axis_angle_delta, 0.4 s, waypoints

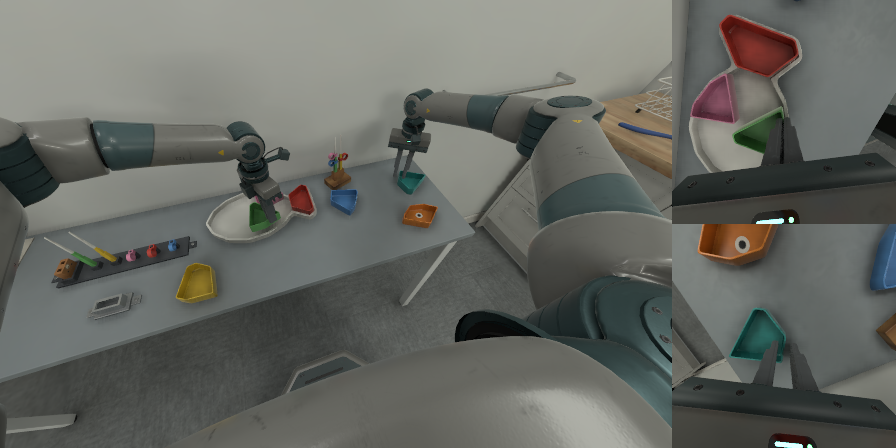R 695 -473 39, 0 0 -100, 57 82 0, 22. L 609 27 66, 0 0 -100, -90 -45 0, 2. Base. Camera 128 -26 607, 58 -19 -79, -32 -95 0

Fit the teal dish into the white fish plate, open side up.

right position: 0.0 0.0 -0.8; gripper: 0.0
left position: 0.0 0.0 -2.8; rotation: -0.36 -0.93 0.00 0.2; gripper: 0.0
base: 0.0 0.0 0.0
